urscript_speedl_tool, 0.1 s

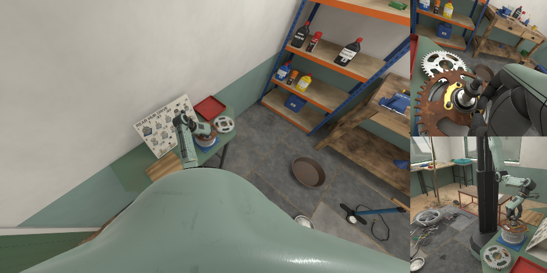R -13 827 538, -2 99 14, 99 0 13, 2, tips 22 40 129, 24 69 131, 8 54 78, -13 51 70. Base. Head -3 58. Camera 973, 0 85 53, 100 0 0

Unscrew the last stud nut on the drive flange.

speedl(in_tool([-0.001, -0.005, -0.003, -0.21, 0.02, 1.55]), a=5)
rq_move(245)
set_thumb([0.000, -0.015, 0.002])
set_index([-0.005, 0.016, 0.001])
set_middle([0.000, -0.005, 0.019])
set_ring([0.000, -0.010, 0.019])
set_base([0.000, 0.000, 0.00])
set_head([0.00, 0.00])
